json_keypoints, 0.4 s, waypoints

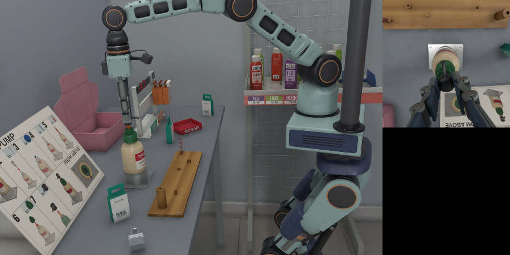R 522 402 224, 1 0 -100, -50 86 -1, 23. Base. Camera -109 1242 574, 42 -83 -37, -90 -42 -7
{"arm": {"points": [520.1, 402.0, 343.8, 532.8, 383.5, 224.0, 511.0, 421.1, 223.7]}, "base": [0.0, 0.0, 0.000]}

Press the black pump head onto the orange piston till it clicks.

{"arm": {"points": [521.3, 404.8, 332.9, 527.3, 389.8, 212.8, 515.2, 420.3, 212.9]}, "base": [0.1, 0.1, 0.000]}
